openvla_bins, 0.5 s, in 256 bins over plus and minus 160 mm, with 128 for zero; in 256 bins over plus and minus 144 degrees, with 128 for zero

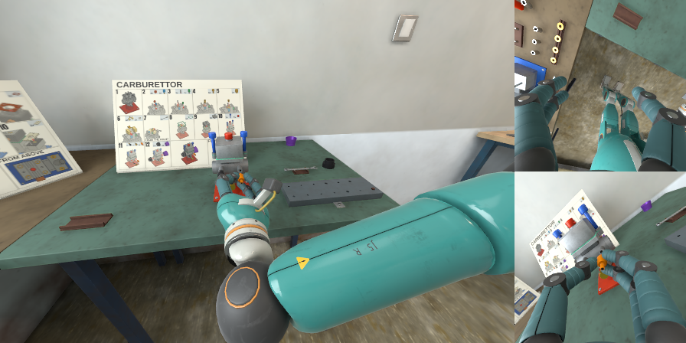R -37 18 373, -15 -47 87, 82 44 38, 3, tips 0 -11 145, 12 11 146, -12 8 146. L -375 -3 135, 1 87 49, 87 -24 42, 95, tips 0 56 146, 12 -55 147, -12 -56 147. Base. Head -9 29. Camera 283, 0 -88 -48

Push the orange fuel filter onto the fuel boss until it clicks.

127 124 136 128 128 128 0 128 128 128 128 128 128 128 128 128 128 128 128 128 128 128 191 128 128 128 128 128 128 128 128 128 128 128 128 128 128
